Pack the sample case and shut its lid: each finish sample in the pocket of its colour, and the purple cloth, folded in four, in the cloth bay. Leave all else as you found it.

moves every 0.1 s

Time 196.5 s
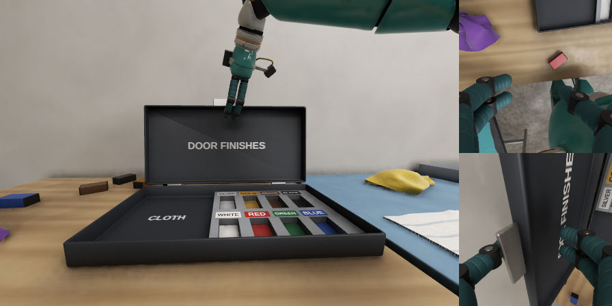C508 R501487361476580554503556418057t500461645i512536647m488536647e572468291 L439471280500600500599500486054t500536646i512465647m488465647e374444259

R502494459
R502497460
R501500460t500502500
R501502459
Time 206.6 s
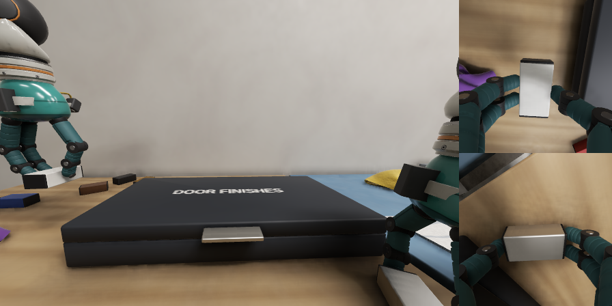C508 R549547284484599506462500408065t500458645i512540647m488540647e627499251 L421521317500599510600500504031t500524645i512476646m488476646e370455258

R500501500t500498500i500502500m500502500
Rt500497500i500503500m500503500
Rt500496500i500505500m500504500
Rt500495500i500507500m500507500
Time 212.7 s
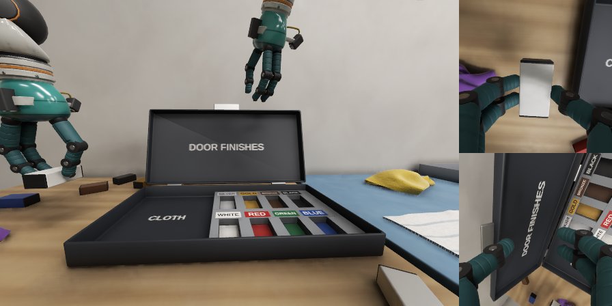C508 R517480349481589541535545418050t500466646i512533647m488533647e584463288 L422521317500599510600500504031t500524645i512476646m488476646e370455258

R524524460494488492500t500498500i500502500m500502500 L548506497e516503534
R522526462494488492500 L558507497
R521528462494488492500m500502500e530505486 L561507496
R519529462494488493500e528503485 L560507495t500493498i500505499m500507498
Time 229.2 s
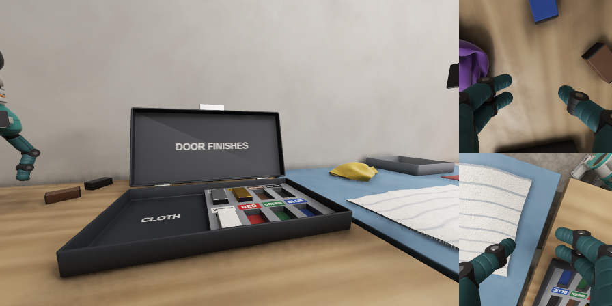C508 R585515298500600500416500446046t500468646i512531647m488531647e633470242 L383529323500600500505500600053t500536646i512465647m488465647e367456251

L450513505500490501500
L449513505500490501500
L452512504500491500500
L470507503501495500500
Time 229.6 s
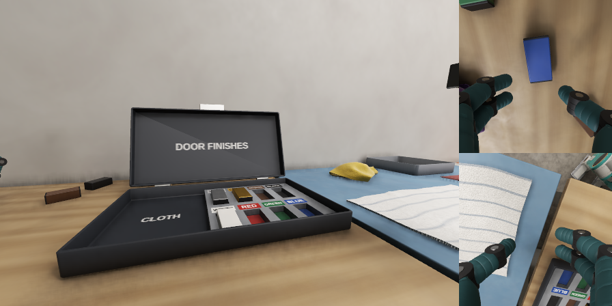C508 R585515298500600500416500446046t500468646i512531647m488531647e633470242 L362534325501600500490501600053t500536646i512465647m488465647e367458253

L489502501501498501500
hold
L501500500
hold
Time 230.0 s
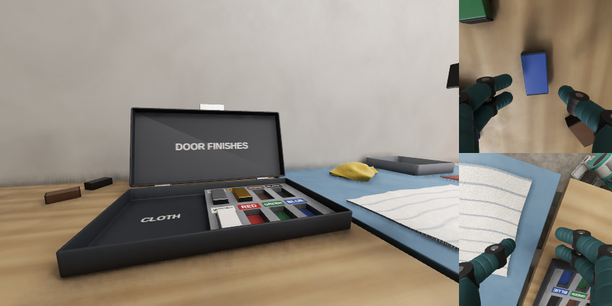C508 R585515298500600500416500446046t500468646i512531647m488531647e633470242 L359535325500600500489500599053t500536646i512465647m488465647e367458253

hold
hold
L501500500
hold
hold
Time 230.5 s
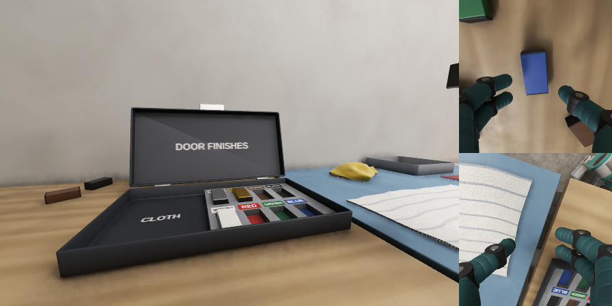C508 R585515298500600500416500446046t500468646i512531647m488531647e633470242 L359535326500600500489500599053t500536646i512465647m488465647e367458253

hold
L498513499500492500500t500497500i500502500m500502500
L496525499500485500500t500491498i500507499m500507499
L496527499500488500500t500493500i500507500m500507500
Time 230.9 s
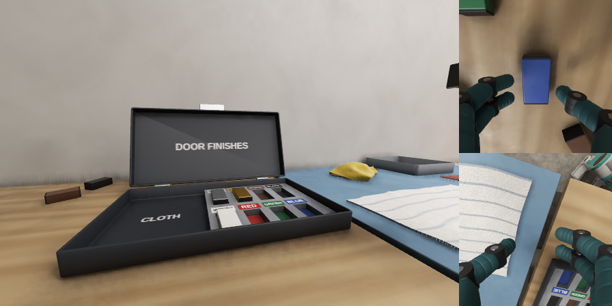C508 R585515298500600500416500446046t500468646i512531647m488531647e633470242 L358541325500600500476500597044t500530645i512469646m488469646e367459254

L498521500i500506500
L500511500t500497500i500504500m500504500
L500503500500500500500t500496500i500505500m500505500
Lt500495499i500504499m500504499
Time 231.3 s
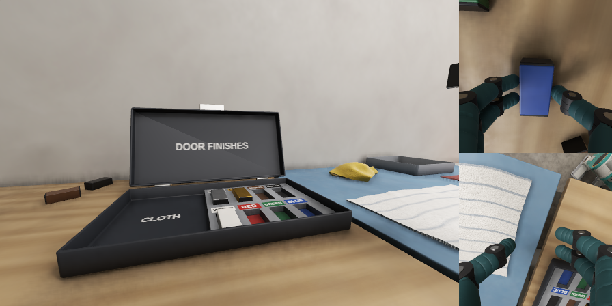C508 R585515298500600500416500446046t500468646i512531647m488531647e633470242 L358546325500600500474500596034t500526645i512475646m488475646e367461256

Lt500484495i500512497m500512497
Lt500479492i500516495m500516495
L501497500500501500500t500481493i500515496m500515496
L503478500500506500500t500483494
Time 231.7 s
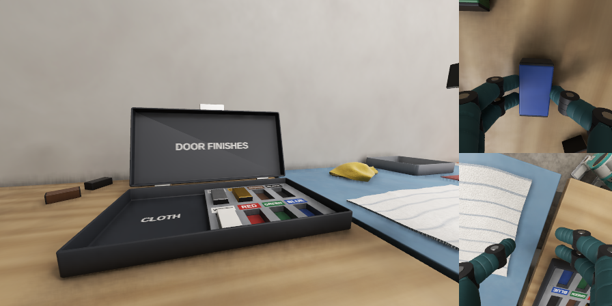C508 R585515298500600500416500446046t500468646i512531647m488531647e633470242 L359544325500600500475500597030t500524644i512476646m488476646e367461255

L509460500500511500500t500484495i500513496m500513496
L528463500500515500500t500485496i500512497m500512497
L549478500499516500500t500486496
L561490501499516500500i500511497m500511497
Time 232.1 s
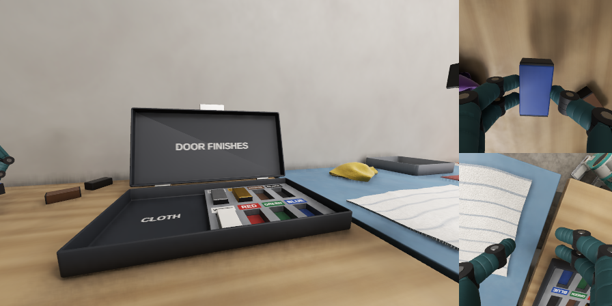C508 R585515298500600500416500446046t500468646i512531647m488531647e633470243 L373531325499600500497500600031t500524645i512476646m488476646e367457252

L564497501500515500500t500488496i500510497m500510497
L565500500500515499500t500489497i500509498m500509498e506500515
L565501500500515499500t500490497m500508498
L566499501500516499500i500508498
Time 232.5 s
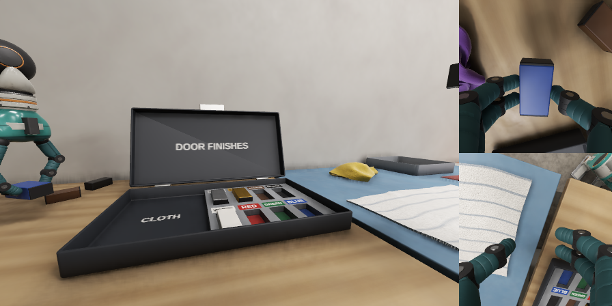C508 R585515298500600500416500446046t500468646i512531647m488531647e633470243 L401531325500600500520500598031t500524645i512476646m488476646e369457258

L564501500499515500500t500491497
L565500501500515500500m500507498
L565500500500515499500i500507498
L565500500500515499500e524505536
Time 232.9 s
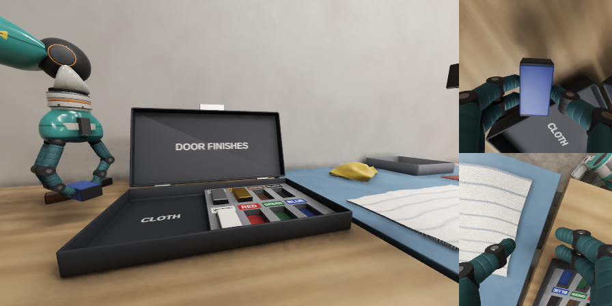C508 R585515298500600500416500446046t500468646i512531647m488531647e633470242 L429531325500600500541500591031t500524645i512476646m488476646e375460271

L565500500500515500500e529504539
L565500501500515500500e532506539
L564500500499515499500e537506538
L564500500499515499500
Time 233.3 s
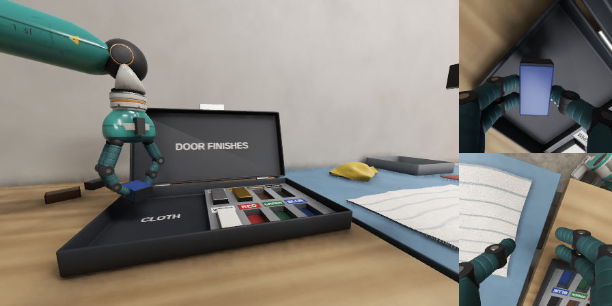C508 R585515298500600500416500446046t500468646i512531647m488531647e633470242 L456531325500600500561500580031t500524645i512476646m488476646e389463288

L565499500500515500500
L565501500501515500500
L565500500501515500500
L564500500500515499500
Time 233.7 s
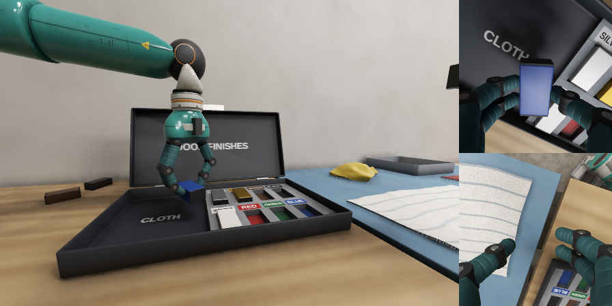C508 R585515298500600500416500446046t500468646i512531647m488531647e633470242 L484531325499600500577500564031t500524645i512476646m488476646e410466302

L565500500500515499500e558502519
L564500500500515500500
L564499500501515500500
L564499500501515499500
